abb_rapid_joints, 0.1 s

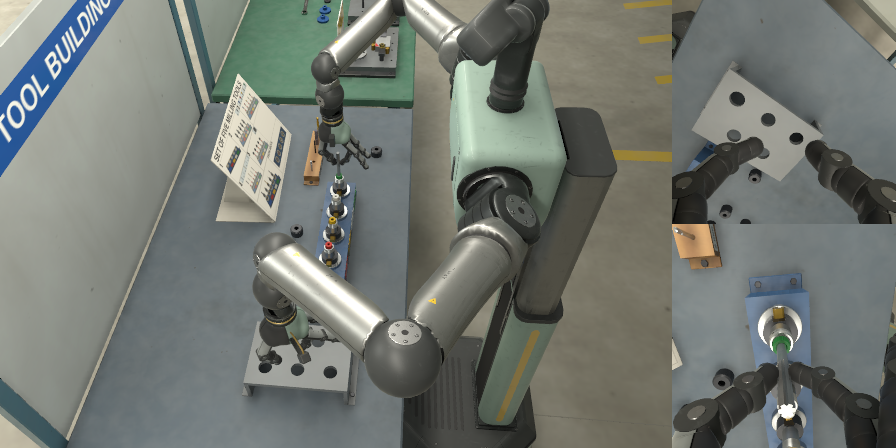R joints 101 64 -119 117 -72 -2 -38, 419 -342 202, -5 1 -100, -100 2 5, 6, tips 0 -13 145, 23 86 142, 0 11 147, -23 83 143. L joints 122 63 -123 118 -79 10 -7, 452 350 315, 1 0 -100, 85 52 1, 32, tips 0 26 145, 23 -103 129, 0 -24 146, -23 -102 129. Torso joints 895. Base. Camera 259 891 1346, 9 -65 -75, -99 -9 -5
T_ROB_R: MoveAbsJ [100.7,63.9,-118.5,116.8,-72.5,-1.8,-37.6], vmax, fine, tool0;
T_ROB_R: g_MoveTo 5.6;
T_ROB_R: Set_thumb [0.0,-12.6,144.9];
T_ROB_R: Set_index [23.0,86.1,141.8];
T_ROB_R: Set_middle [0.0,10.6,146.7];
T_ROB_R: Set_ring [-23.0,83.4,142.6];
T_ROB_L: MoveAbsJ [121.8,63.1,-123.2,117.8,-79.3,9.7,-6.9], vmax, fine, tool0;
T_ROB_L: g_MoveTo 31.8;
T_ROB_L: Set_thumb [0.0,25.9,145.0];
T_ROB_L: Set_index [23.0,-102.9,128.7];
T_ROB_L: Set_middle [0.0,-23.6,146.4];
T_ROB_L: Set_ring [-23.0,-102.2,129.4];
Set_torso [894.6];
Set_base [0.0,0.0,0.0];

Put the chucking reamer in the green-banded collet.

T_ROB_R: MoveAbsJ [100.0,63.8,-118.6,116.4,-71.9,-2.2,-37.9], vmax, fine, tool0;
T_ROB_R: g_MoveTo 0.0;
T_ROB_R: Set_thumb [0.0,-7.2,142.3];
T_ROB_R: Set_index [23.0,90.5,138.8];
T_ROB_R: Set_middle [0.0,2.4,142.9];
T_ROB_R: Set_ring [-23.0,83.8,142.5];
T_ROB_L: g_MoveTo 32.3;
T_ROB_L: Set_thumb [0.0,25.8,145.0];
T_ROB_L: Set_index [23.0,-103.3,128.2];
T_ROB_L: Set_middle [0.0,-23.7,146.4];
Set_base [0.0,0.2,0.0];
